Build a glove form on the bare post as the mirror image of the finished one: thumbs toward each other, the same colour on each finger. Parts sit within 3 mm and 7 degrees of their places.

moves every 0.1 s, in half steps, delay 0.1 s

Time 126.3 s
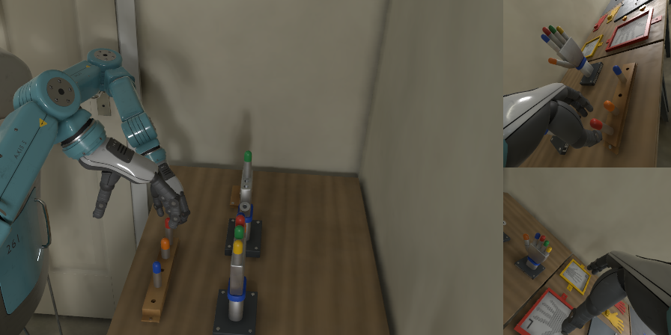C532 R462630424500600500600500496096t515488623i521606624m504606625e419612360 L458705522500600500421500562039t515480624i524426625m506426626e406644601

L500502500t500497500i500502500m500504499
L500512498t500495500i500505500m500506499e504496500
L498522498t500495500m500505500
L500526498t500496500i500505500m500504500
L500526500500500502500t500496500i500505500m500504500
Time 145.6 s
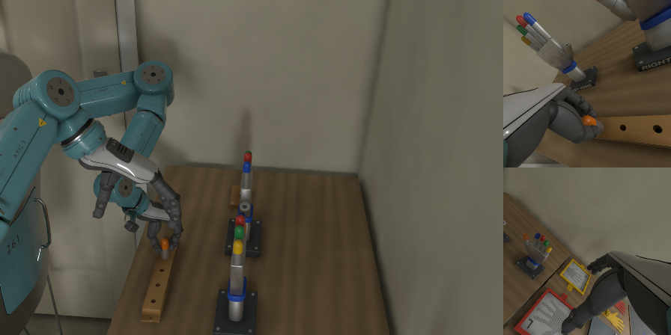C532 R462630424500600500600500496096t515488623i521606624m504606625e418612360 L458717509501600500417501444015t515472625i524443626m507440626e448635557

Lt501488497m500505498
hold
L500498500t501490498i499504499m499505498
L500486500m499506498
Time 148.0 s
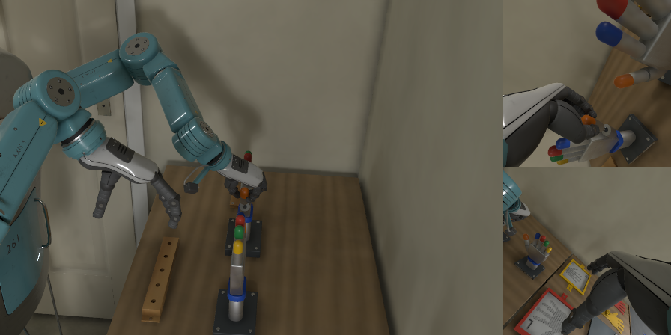C532 R462630424500600500600500496096t515488623i521606624m504606625e418612360 L505679511502588547400500503012t515469624i524444625m506440626e444616551

hold
hold
L500502502
L500506504502500500500
L500510504504500500500
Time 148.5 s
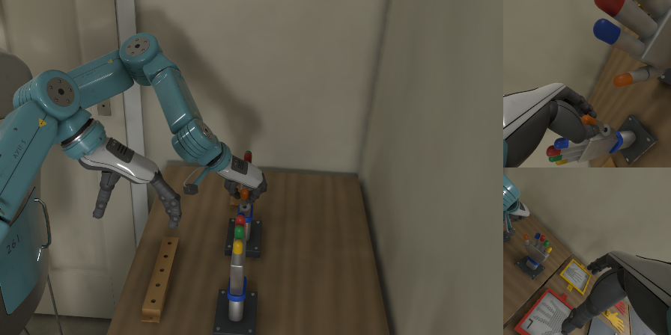C532 R462630424500600500600500496096t515488623i521606624m504606625e418612360 L505680511502588547400500503012t515469624i524444625m506440626e444616551

L500512504
L500510506
L500510506
L500510506500502498500
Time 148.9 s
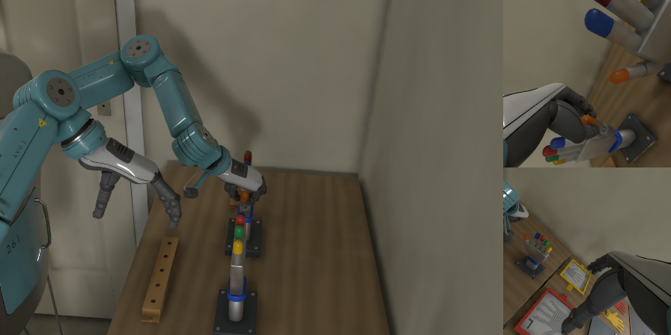C532 R462630424500600500600500496096t515488623i521606624m504606625e418612360 L505682512502587549400500504012t515469624i524444625m506440626e444617551

L500512504
L500512504502500500500
L500510504502500500500
L500510504e500498498
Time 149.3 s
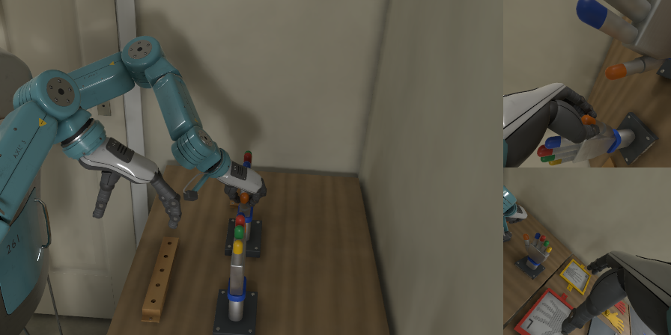C532 R462630424500600500600500496096t515488623i521606624m504606625e418612360 L505684513503587549400501504012t515469624i524444625m506440626e445619552

L498510506
hold
hold
hold
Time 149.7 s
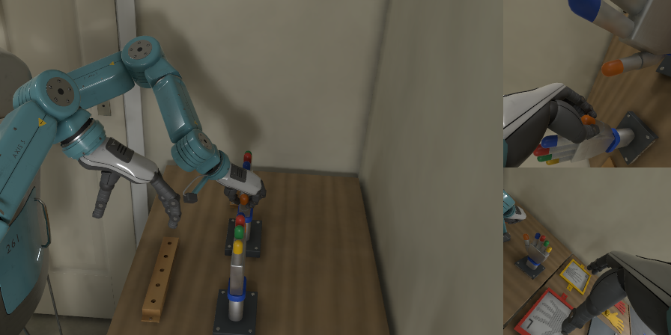C532 R462630424500600500600500496096t515488623i521606624m504606625e418612360 L504686514504587549400502505012t515469624i524444625m506440626e445618552

L500500500502500500500t500493498i499503498m500504498
L500498498t500499500i500501500m500501500
Lt500501500i500499500m500499500
L500496498t500501500i500498500m500498500
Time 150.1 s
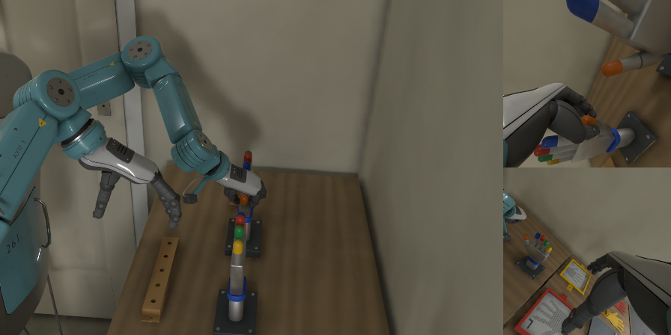C532 R462630424500600500600500496096t515488623i521606624m504606625e418612360 L504686514504586550400501505014t515471624i525443626m507440626e445618552

L500492498t500502500i500498500m500498500
L500488494t500502500i500497500m500497500
L500476486t500507500i500489500m500492500
L498462480498500500500t500512500i499484500m500487500
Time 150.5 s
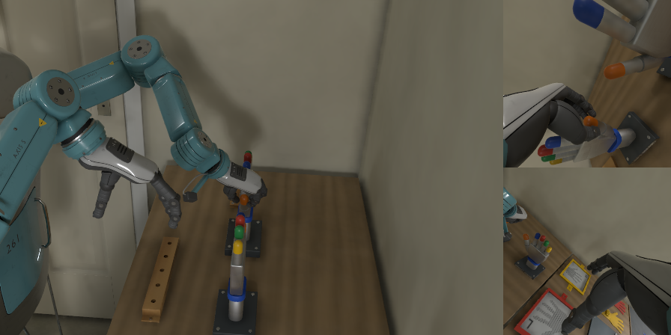C532 R462630424500600500600500496096t515488623i521606624m504606625e418612360 L504684513503587550400501504019t515473624i525441625m507437626e445618551

L488448480496500500500t500515500i499482500m500485500
L474440484494500500500t500509500
L456436492488500500500t500503500e472462522
L444434500484500502500
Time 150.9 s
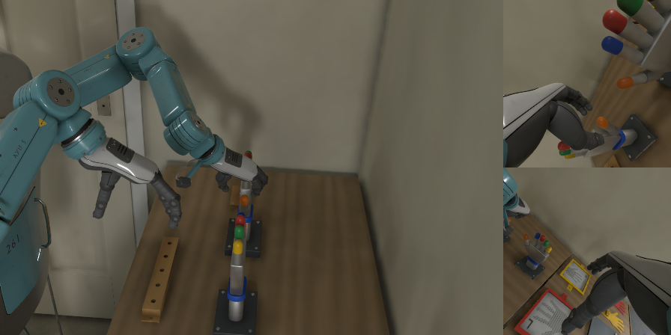C532 R462630424500600500600500496096t515488623i521606624m504606625e418612360 L501672509504588547400502505050t515487625i524422626m507421626e443613551

L436436506482500502500i500499500
L432440510482500502500
L434444512482500502500
L438448510484498502500
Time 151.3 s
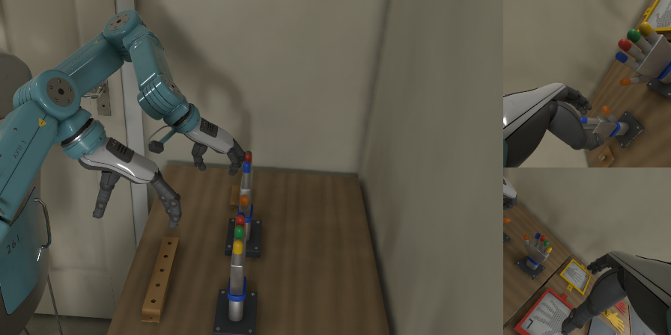C532 R462630424500600500600500497096t515488623i521606624m504606625e418612360 L487659510503594535400502505051t515486625i524421625m507420626e434606561

L450460508486498502500e464484534
L464472506490500502500
L482486504
hold
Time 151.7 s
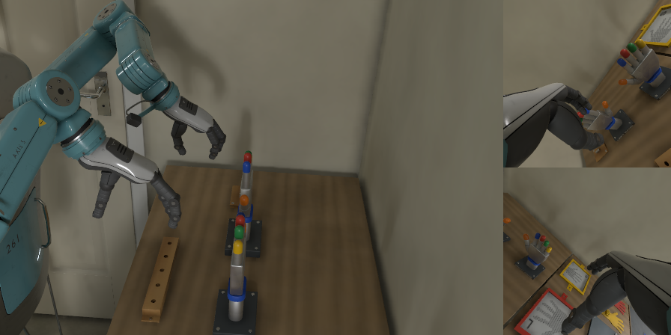C532 R462630424500600500600500496096t515488623i521606624m504606625e418612360 L477651511503597526400502504051t515486625i524420625m507420626e427603569

hold
hold
hold
hold
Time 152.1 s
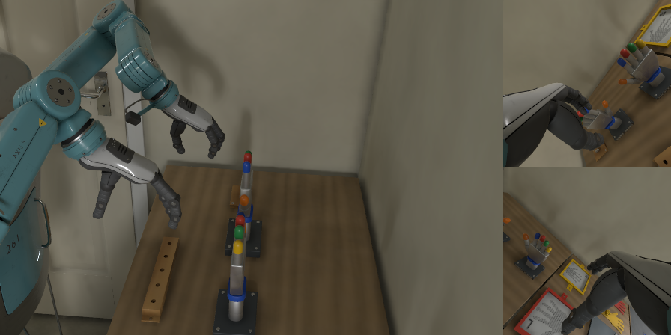C532 R462630424500600500600500496096t515488623i521606624m504606625e418612360 L477651512502597526400501504051t515486625i524420625m507420626e426603570

hold
hold
hold
hold
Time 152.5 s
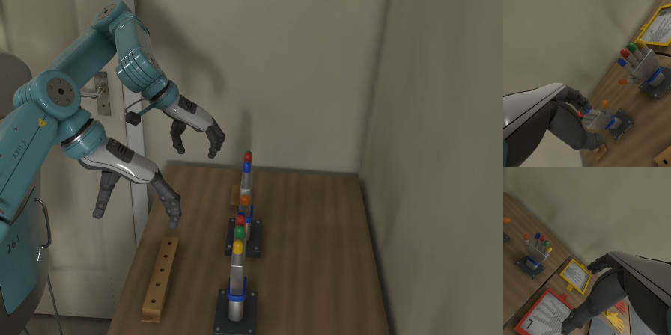C532 R462630424500600500600500496096t515488623i521606624m504606625e418612360 L477651512502597526400501504051t515486625i524420625m507420626e426603570

hold
hold
hold
hold
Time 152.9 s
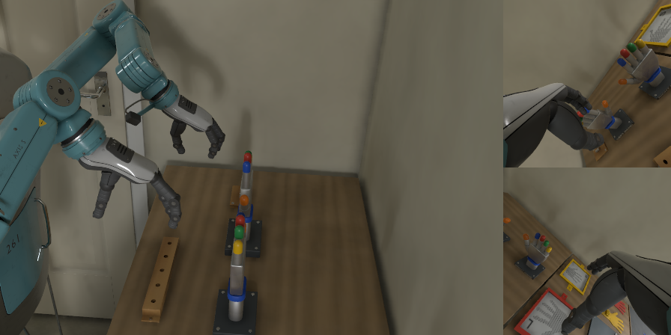C532 R462630424500600500600500496096t515488623i521606624m504606625e418612360 L477651512502597526400501504051t515486625i524420625m507420626e426603570

done
